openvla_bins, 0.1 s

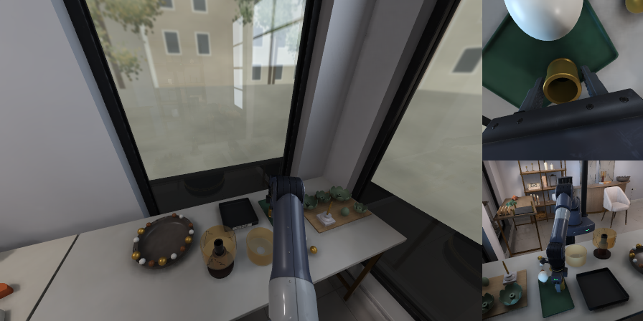R 188 306 964, 0 87 49, -9 49 -87, 62. Base. Camera 775, 0 -87 -50

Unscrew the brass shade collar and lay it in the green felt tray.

128 128 128 128 128 128 150 128 128 128
